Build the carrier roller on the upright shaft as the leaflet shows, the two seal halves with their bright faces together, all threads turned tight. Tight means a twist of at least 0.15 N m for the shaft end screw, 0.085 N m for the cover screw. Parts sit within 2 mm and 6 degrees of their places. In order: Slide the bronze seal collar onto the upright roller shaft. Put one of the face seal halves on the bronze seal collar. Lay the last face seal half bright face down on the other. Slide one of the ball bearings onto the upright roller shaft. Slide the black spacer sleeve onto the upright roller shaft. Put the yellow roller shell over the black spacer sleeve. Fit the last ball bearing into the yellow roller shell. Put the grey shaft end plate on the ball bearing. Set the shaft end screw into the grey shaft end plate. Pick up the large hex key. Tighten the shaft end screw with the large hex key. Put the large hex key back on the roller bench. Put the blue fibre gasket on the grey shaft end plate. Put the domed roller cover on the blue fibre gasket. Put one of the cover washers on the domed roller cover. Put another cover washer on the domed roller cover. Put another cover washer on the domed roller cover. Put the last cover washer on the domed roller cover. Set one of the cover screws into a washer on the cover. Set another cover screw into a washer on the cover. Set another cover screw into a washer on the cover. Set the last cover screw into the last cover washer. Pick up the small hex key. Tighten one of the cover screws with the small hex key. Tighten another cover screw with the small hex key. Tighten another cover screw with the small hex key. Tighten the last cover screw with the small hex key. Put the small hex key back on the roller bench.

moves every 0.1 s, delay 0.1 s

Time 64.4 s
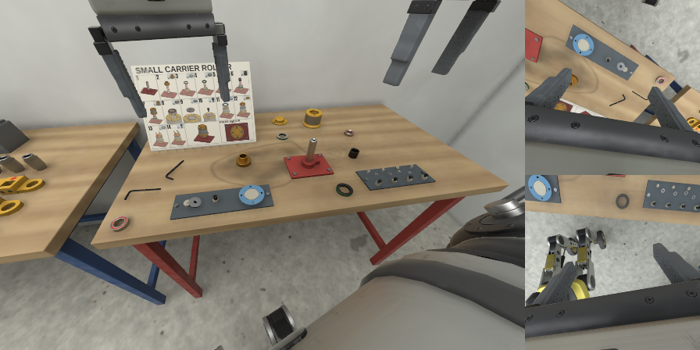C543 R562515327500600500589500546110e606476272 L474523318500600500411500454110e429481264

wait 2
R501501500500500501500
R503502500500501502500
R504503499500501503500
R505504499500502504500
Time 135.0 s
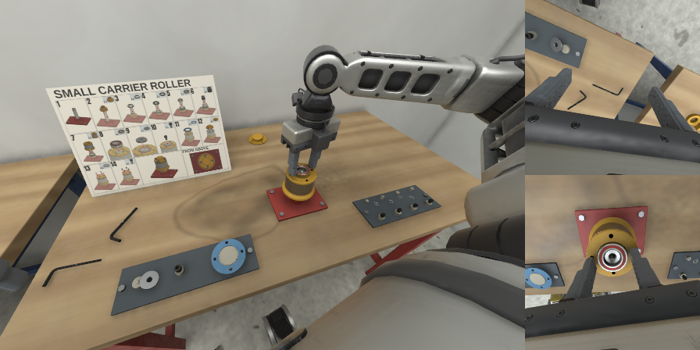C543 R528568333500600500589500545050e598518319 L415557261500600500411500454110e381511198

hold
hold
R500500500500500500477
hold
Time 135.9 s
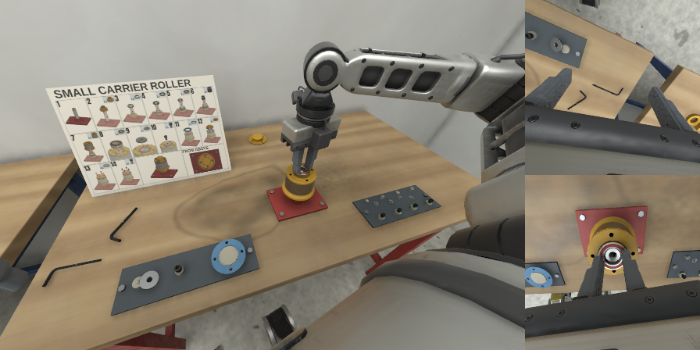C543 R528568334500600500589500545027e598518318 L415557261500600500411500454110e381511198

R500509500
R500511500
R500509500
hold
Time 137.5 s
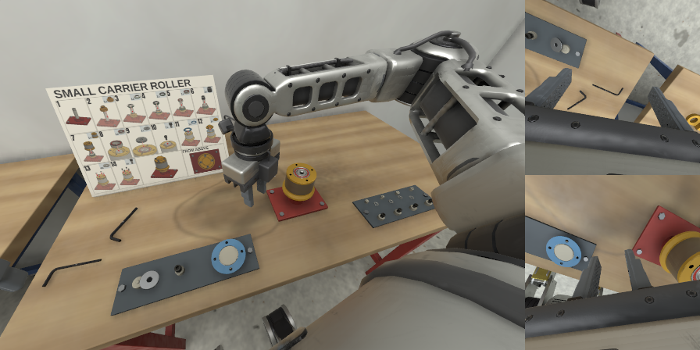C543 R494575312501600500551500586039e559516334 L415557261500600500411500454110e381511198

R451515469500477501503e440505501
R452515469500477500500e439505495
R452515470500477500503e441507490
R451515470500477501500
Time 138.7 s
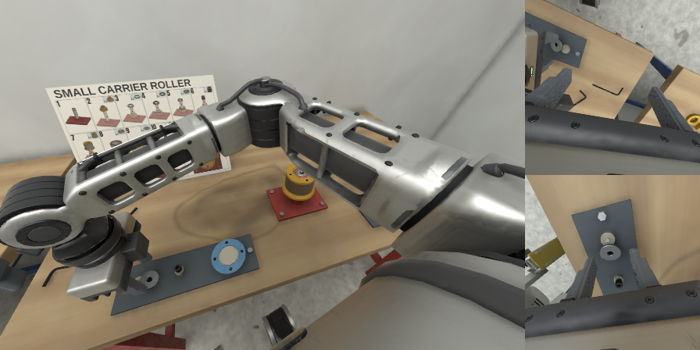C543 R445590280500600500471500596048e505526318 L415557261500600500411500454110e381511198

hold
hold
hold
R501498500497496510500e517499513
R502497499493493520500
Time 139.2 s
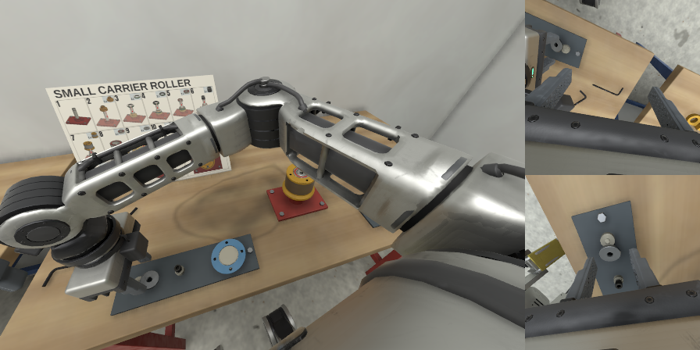C543 R445590280495600499469500595048e508526320 L415557261500600500411500454110e382511198

R503495498492493522500
R502496497493494518500
R500497498496496510500
hold
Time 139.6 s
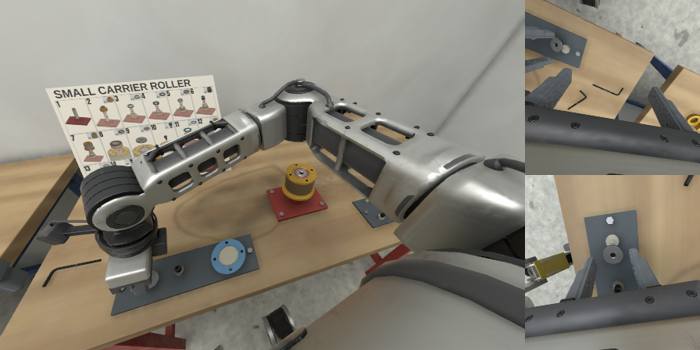C543 R446589279470595488461500592048e520529327 L415557261500600500411500454110e381511198

hold
R500500500500501500500
hold
R500500500500500500500
R500502500
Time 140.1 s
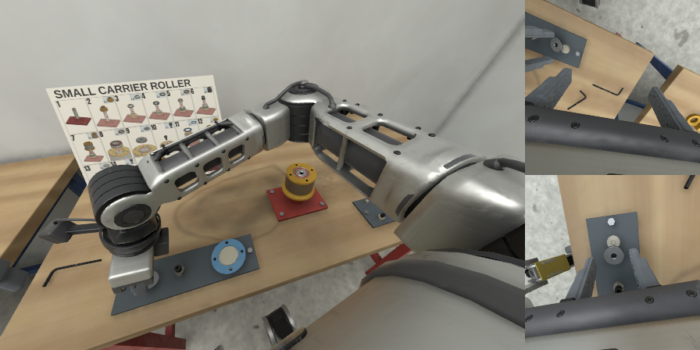C543 R446588279470595488461500592048e521529328 L415557261500600500411500454110e381511198

R500509500503501501500
R500516500506502502500
R500518500506502502500
R500516500
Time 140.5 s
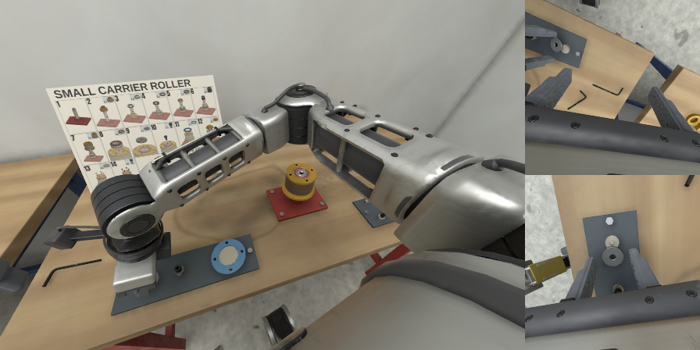C543 R445593279468594493463494593048e519531327 L415557261500600500411500454110e381511198

R500510500
hold
hold
R501500500501500500460
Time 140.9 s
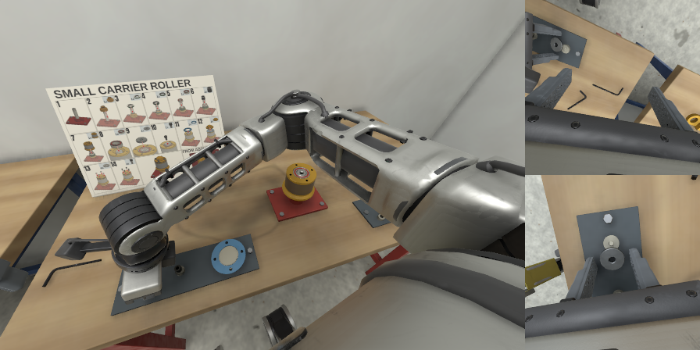C543 R445597279467594495464493593048e519533326 L415557261500600500411500454110e381511198

R501500500501500500460
R500500500500500500467
hold
hold
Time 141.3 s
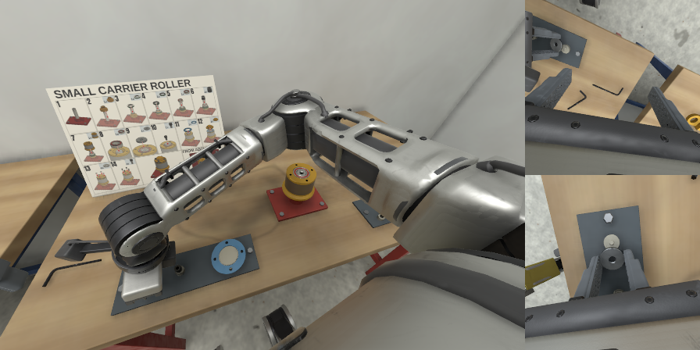C543 R446597279467594495463492593033e519533326 L415557261500600500411500454110e381511198

hold
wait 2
R500492500e500491501
R502484502
R512479511500500498500
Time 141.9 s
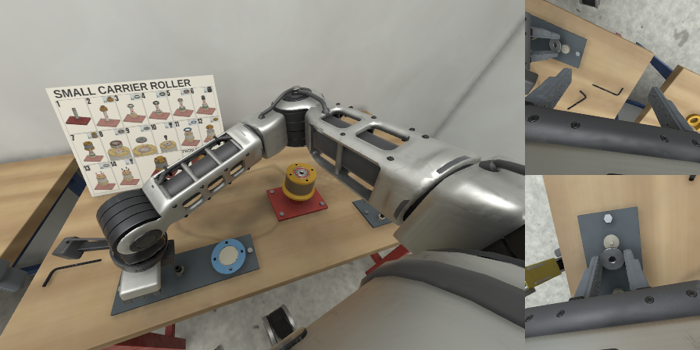C543 R446593280467594495464492593033e519529327 L415557261500600500411500454110e381511198

R524478521501500495500
R535474530501499493500
R540469535501499492500
R543467537501500492500
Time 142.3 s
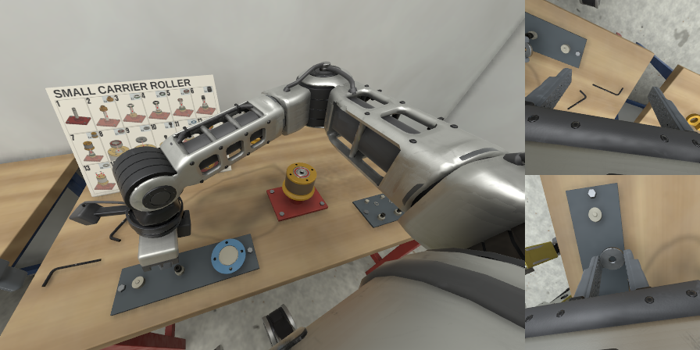C543 R459582291476597496462494592033e533521332 L415557261500600500411500454110e381511198

R544468538501500491500
R546471538501499491500e547481503
R549474537501499492500e548483499
R552480536502500492500e550490497
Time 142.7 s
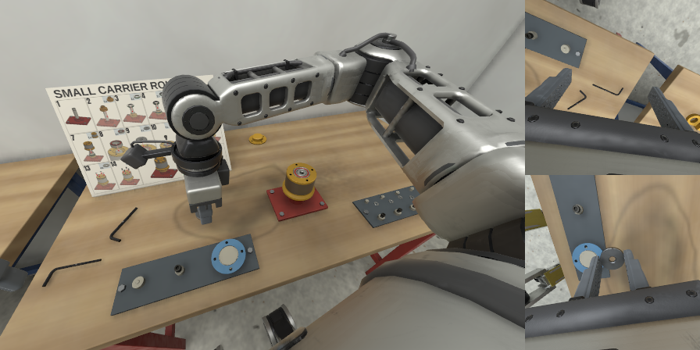C543 R479569308487599498461497592033e554514334 L415557261500600500411500454110e381511198

R555486535501500493500e551496493
R557493533501500494500e553500489
R558498532501500494500
R558503529501500495500
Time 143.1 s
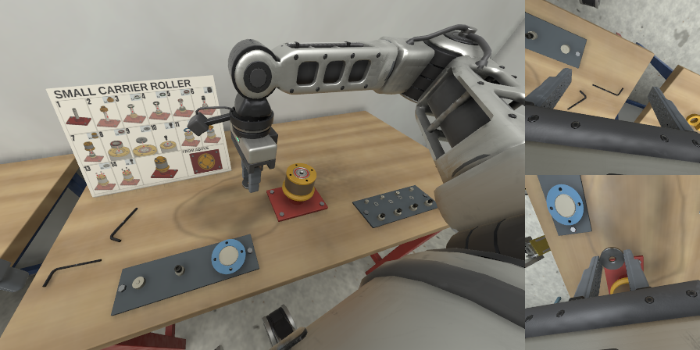C543 R502565322495600499461499592033e577514330 L415557261500600500411500454110e381511198

R555507526500500496500
R543508519500500497500
R529506513501500497500
R515503507
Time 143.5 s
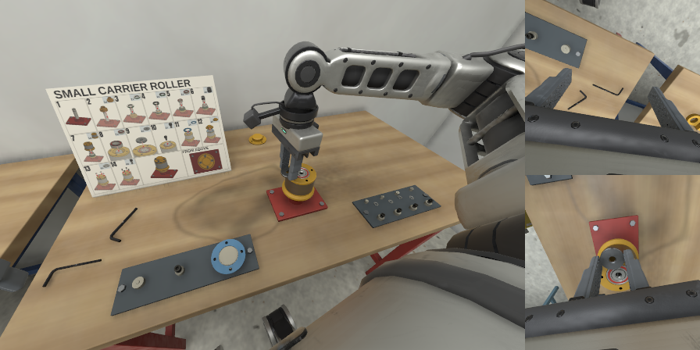C543 R521568331500600500461500592033e593518322 L415557261500600500411500454110e381511197

hold
hold
hold
hold
R506501503
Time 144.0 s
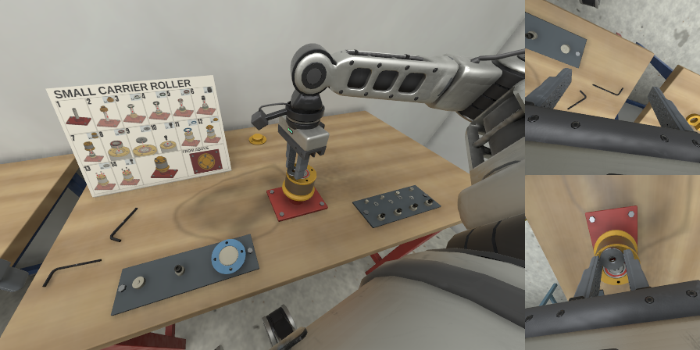C543 R522568331500600500461500592033e593519322 L415557261500600500411500454110e381511198

R512503506
R514504506
R511504505
R506504502
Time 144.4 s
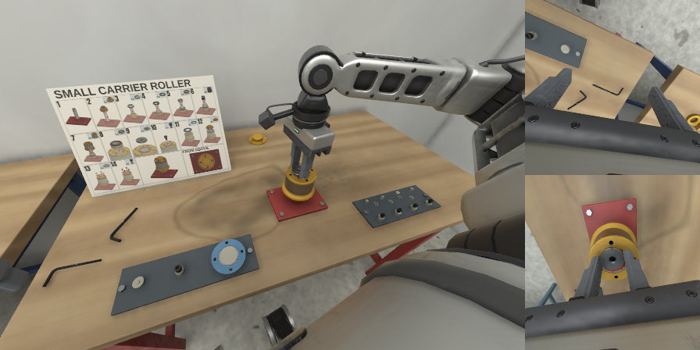C543 R527569333500600500461500592033e598520319 L415557261500600500411500454110e381511198

R502503501
R500503500
R500503500
hold
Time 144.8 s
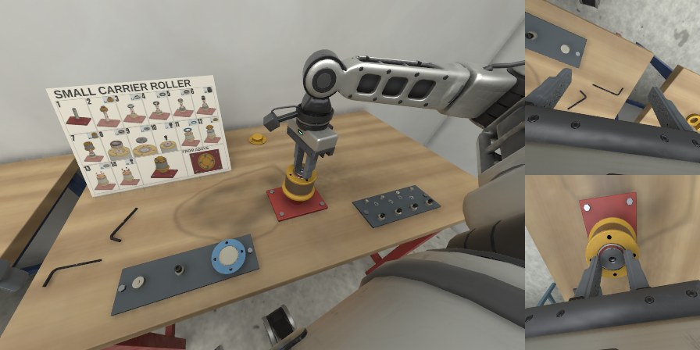C543 R528571334500600500461500592033e598520319 L415557261500600500411500454110e381511198

hold
R500500500
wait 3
R500500500500500500514
hold
hold
